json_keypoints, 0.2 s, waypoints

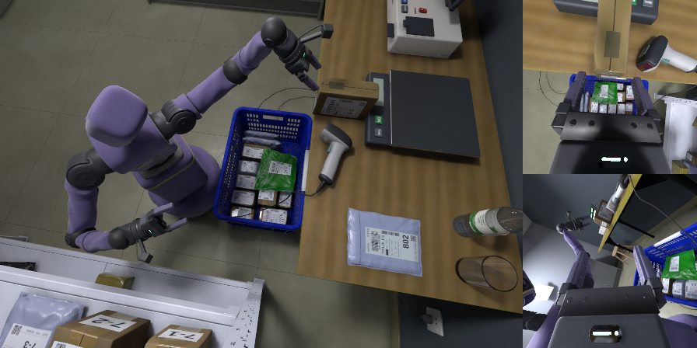R 392 -4 767, 24 97 11, 50 -3 -87, 68. L 323 549 900, 51 50 -70, 70 -72 0, 68. Camera 640 143 1456, -28 18 -94, 58 81 -2
{"right": {"points": [363.7, -120.1, 754.3, 370.7, -3.0, 805.0, 414.3, -5.5, 728.9]}, "left": {"points": [262.6, 489.1, 984.2, 354.0, 517.3, 899.5, 292.6, 580.3, 899.9]}}

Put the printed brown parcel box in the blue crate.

{"right": {"points": [363.8, -120.1, 754.3, 370.6, -3.0, 805.1, 414.4, -5.5, 728.8]}, "left": {"points": [270.5, 496.3, 973.3, 362.0, 524.5, 888.6, 300.6, 587.5, 889.0]}}
